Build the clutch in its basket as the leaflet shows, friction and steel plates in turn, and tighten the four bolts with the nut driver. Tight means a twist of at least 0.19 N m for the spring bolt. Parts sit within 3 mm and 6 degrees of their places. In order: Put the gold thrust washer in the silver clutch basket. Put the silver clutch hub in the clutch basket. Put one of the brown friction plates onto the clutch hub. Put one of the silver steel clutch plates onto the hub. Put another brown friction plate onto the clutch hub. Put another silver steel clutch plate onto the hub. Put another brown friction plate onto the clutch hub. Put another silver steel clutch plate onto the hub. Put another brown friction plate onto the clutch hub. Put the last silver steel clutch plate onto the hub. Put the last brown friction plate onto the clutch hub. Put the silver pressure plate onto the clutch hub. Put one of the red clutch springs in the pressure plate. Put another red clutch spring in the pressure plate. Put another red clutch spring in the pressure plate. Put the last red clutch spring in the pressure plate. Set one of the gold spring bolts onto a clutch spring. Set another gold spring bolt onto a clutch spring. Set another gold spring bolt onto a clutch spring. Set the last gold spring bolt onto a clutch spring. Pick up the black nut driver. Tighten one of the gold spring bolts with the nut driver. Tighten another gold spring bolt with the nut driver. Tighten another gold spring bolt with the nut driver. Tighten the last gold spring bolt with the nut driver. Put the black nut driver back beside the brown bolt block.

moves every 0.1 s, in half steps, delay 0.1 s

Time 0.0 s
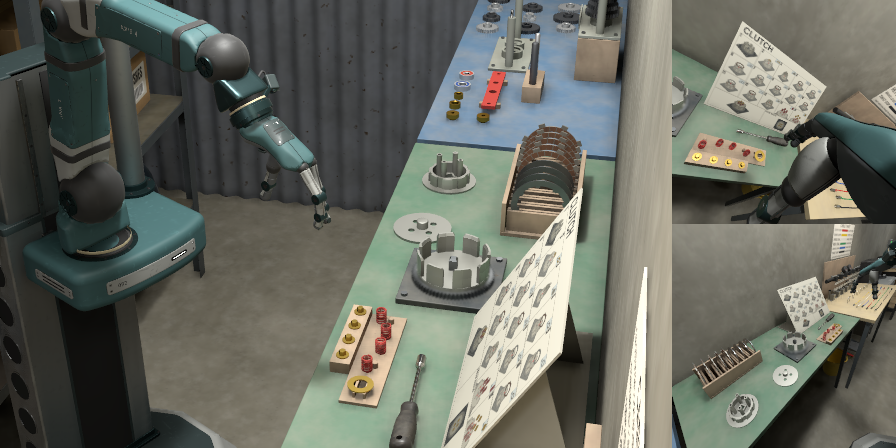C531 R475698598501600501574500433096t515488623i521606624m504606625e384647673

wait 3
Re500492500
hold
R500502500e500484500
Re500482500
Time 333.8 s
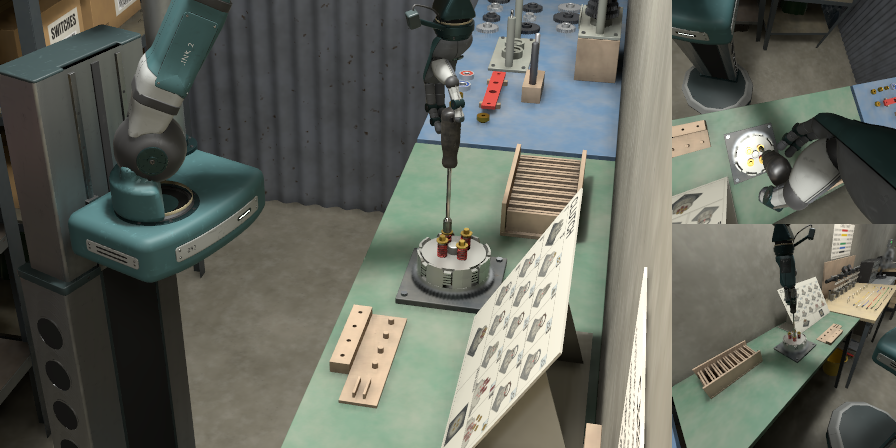C531 R538688649525580445466560572054t515512624i524581625m506582626e452612640

R493504490500386500500
R494504487501384502500
R497504488501392502500
R498502492500432500500
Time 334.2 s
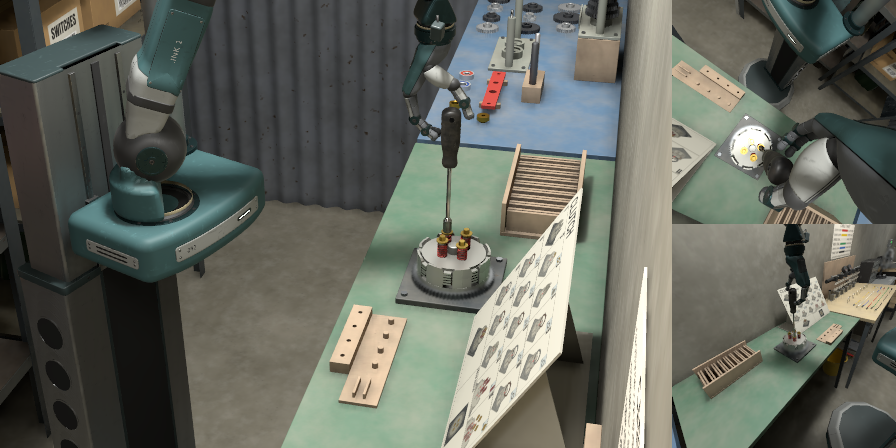C531 R538689648558580482424560524054t515512624i524581625m506582626e446609638

R499500498500474500500
hold
hold
Rt500506500i500495500m500494500
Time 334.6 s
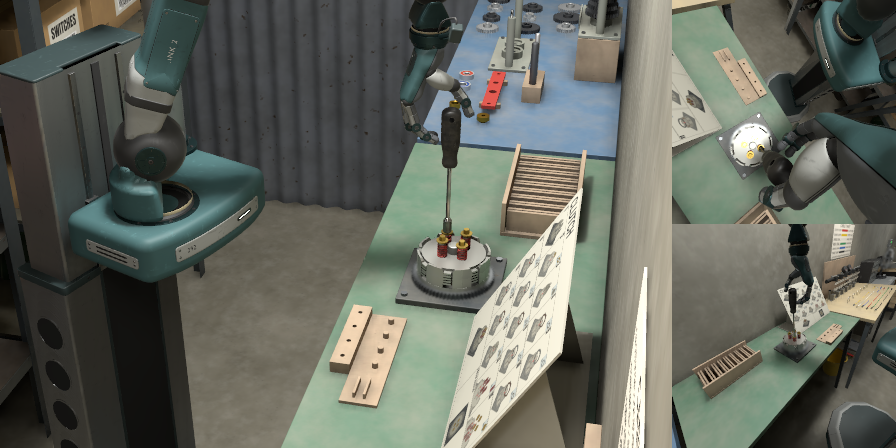C531 R537689648560580500420560499054t515512624i524581625m506582626e444609637

hold
Rt500506500i500495500m500494500
Rt500504500i500495500m500494500
Rt500504500i500495500m500494500
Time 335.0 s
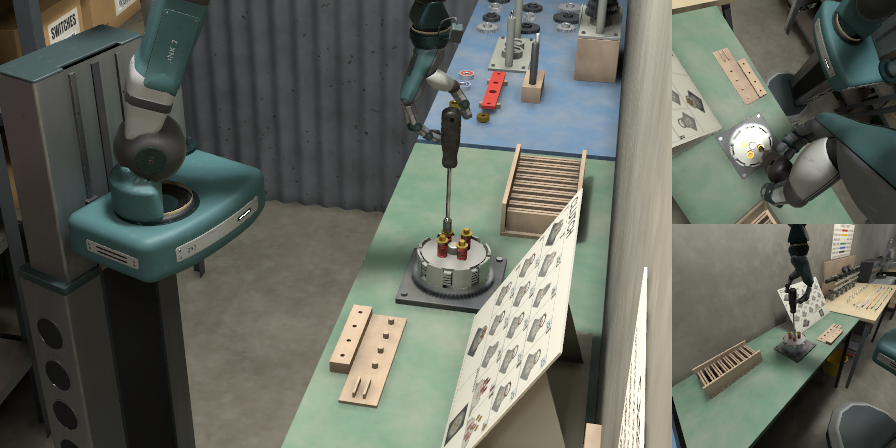C531 R537689648560580500420560500044t515517624i524577625m506576626e444609637

Rt500504500i500495500m500494500
Rt500499500i500495500m500499499
Rt500503500i499499500m500497499
Rt501508498i499498499m500495498
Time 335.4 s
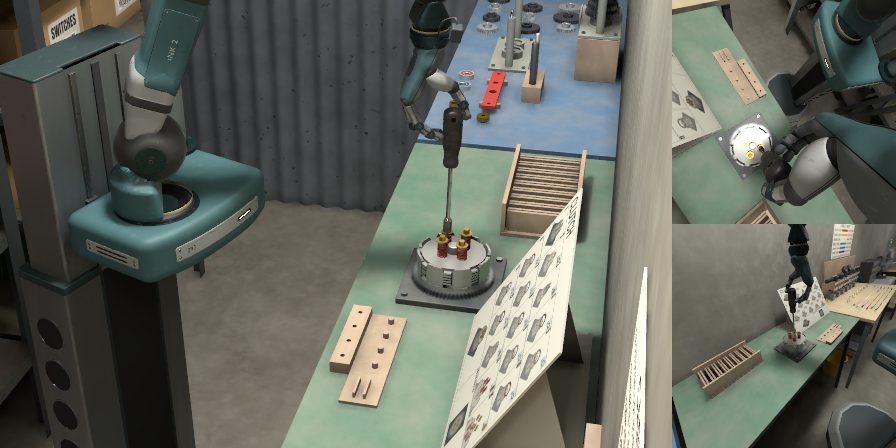C531 R537689648560580500420560500039t515518625i524572626m506573626e444609637

Rt501512498i499497499m500495499
R500500500500508500500t501509498
R502500506499548498500t500508499
R505500509499590498500t500509499i499495499m500493498
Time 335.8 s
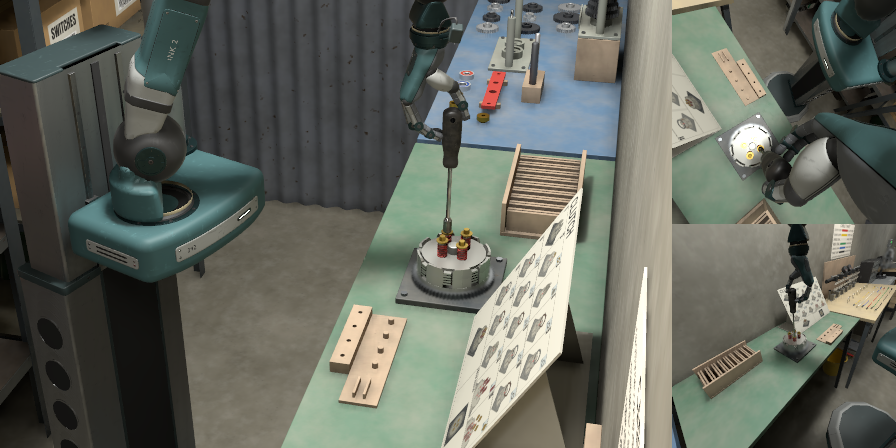C531 R537689648559580497420559504037t516520624i524572625m506573626e445609638

R508500512499612498500t500510498
R509502510499618498500t500511498m500492498
R510500507499618498500
R512500505499618498500i500495499
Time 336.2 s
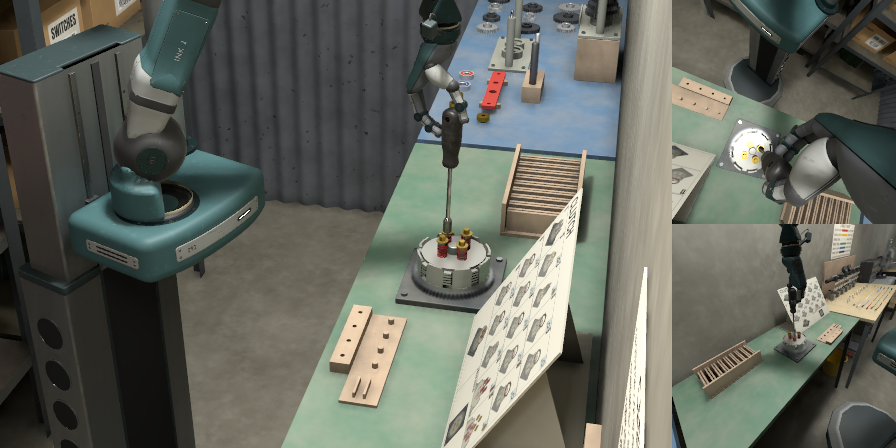C531 R538689649544580459441560554037t515520624i524572625m507573626e450611639

R513502502499618498500
R513502501499618498500
R512500497499620498500
R512500492500620500500
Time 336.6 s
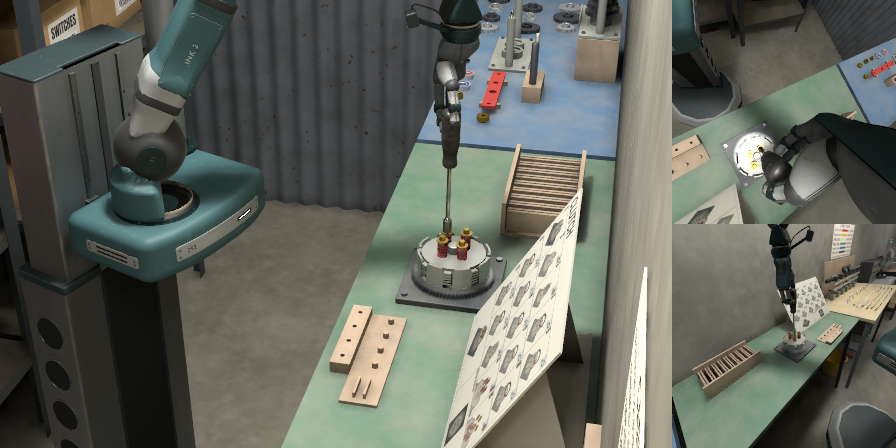C531 R538689649492580440511560579037t515520624i524571625m507573626e458615640

R512500490500618500500
R509500489500618500500
R504502486500618500500
R502500487500618500500
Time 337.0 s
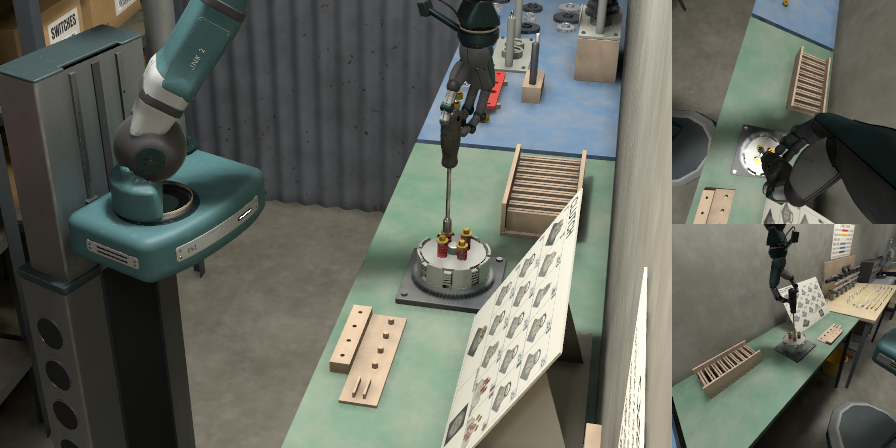C531 R539689649453580462562560550036t514520624i524571625m507573626e461616639

R500500485500618500500
R498502486500618500500
R494500487501618502500
R492500488501618502500
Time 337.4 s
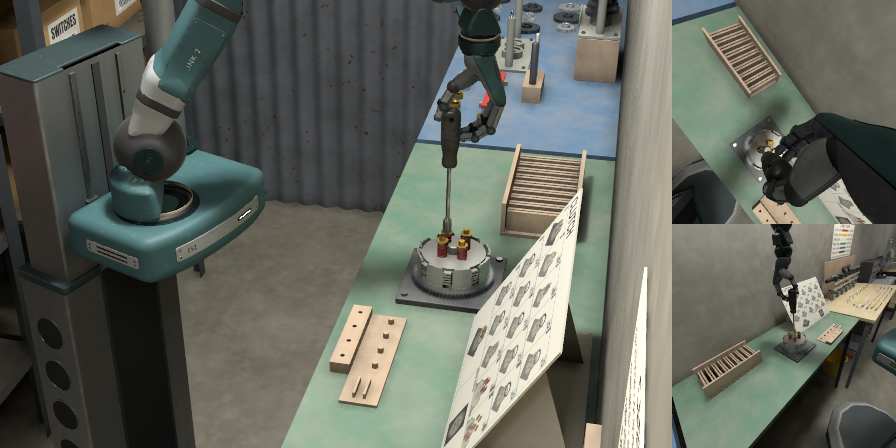C531 R539689648443580516577560478036t514520624i524571625m507573626e458614635

R491502490501618502500
R488500493501618502500t502511499m499492498
R486500496501618502500
R487500498501618502500
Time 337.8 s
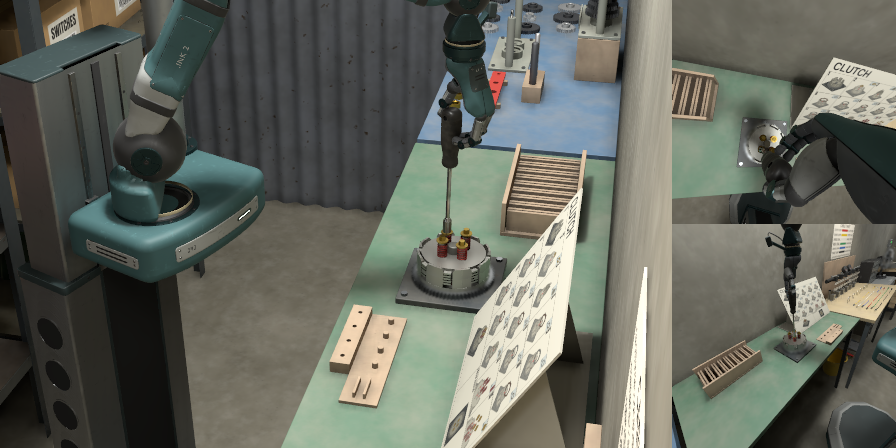C531 R539689647469580551542560432037t515520624i524571625m507573626e453612634

R488502501501616502500
R487502504501616502500
R488500508501618502500
R490500509500618500500
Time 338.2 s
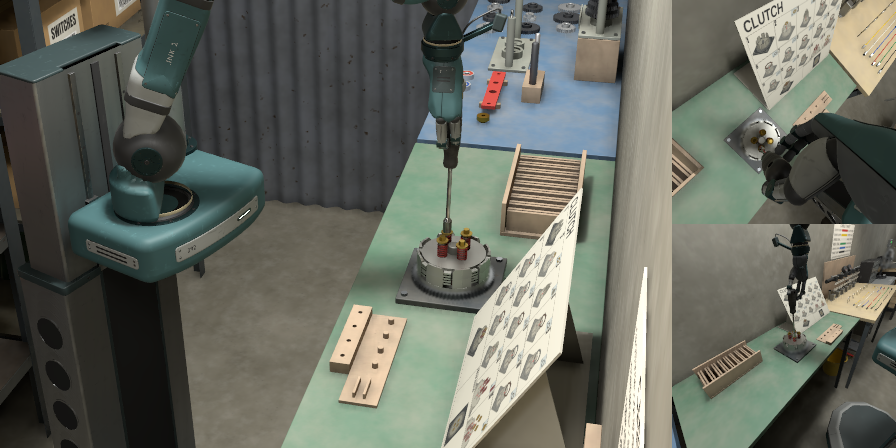C531 R538689647518580557476560424037t515520625i524571625m506573626e446609635

R493502512500618500500
R493502512500610500500
R498502509500570500500
hold
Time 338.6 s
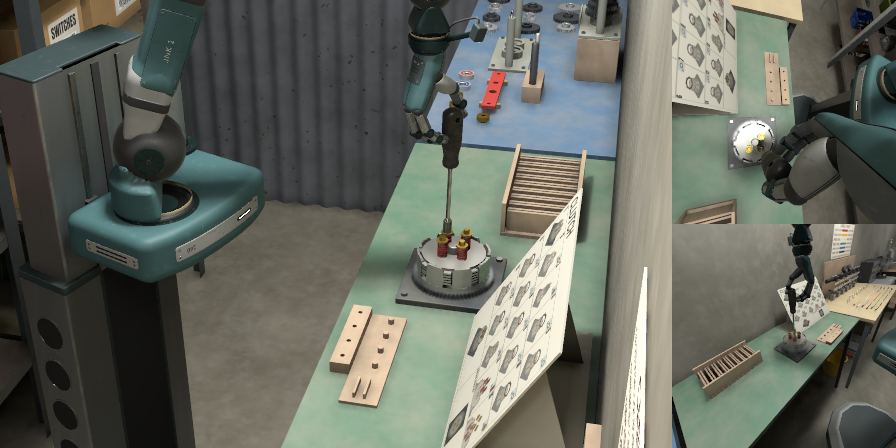C531 R537689648556580521425560472037t515520625i524571625m506572626e443608636

R502500499500504500500
hold
hold
hold
